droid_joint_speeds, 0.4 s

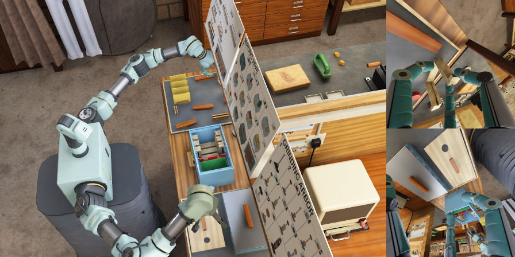R joints 129 56 -98 83 -100 122 54, 484 -320 230, 13 34 -93, -50 84 23, 101, tips 0 -109 130, 29 16 146, -29 17 147. L joints 97 51 -80 59 -130 90 51, 686 499 90, 52 9 -85, 27 93 26, 40, tips 0 17 145, 39 -23 147, -18 -13 148. Torso joints 234. Base. Camera 414 -936 1527, 5 60 -80, 98 -16 -7

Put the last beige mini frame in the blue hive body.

[0.00, 0.00, 0.00, 0.01, 0.00, 0.00, 0.00, 0.28, 0.000, 0.000, 0.000, 0.000, 0.000, 0.000, 0.000, 0.000, 0.000, 0.15, 0.09, -0.02, 0.40, 0.00, 0.22, 0.03, 0.82, 0.000, 0.000, 0.000, 0.000, 0.000, 0.000, 0.000, 0.000, 0.000, 0.000, 0.000, 0.000, 0.000]
